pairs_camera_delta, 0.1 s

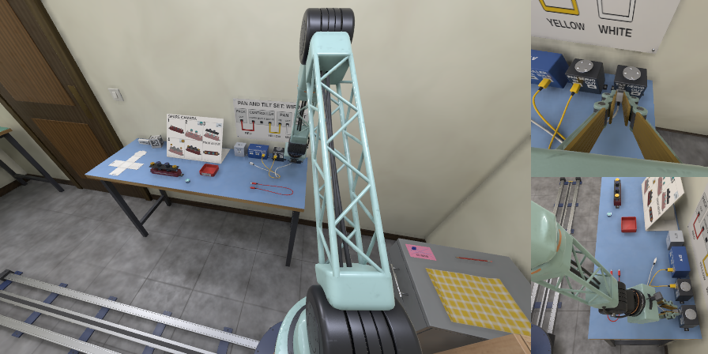R 180 -124 1253, 8 9 99, 99 13 -9, 16. Base. Camera 789, 0 -76 -65

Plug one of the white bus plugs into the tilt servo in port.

position x=+2 y=-5 z=+6 rotation rx=+0.3 ry=+0.0 rz=+0.0 grip=-8 | base forward=+0 left=+0 turn_left=+0.0
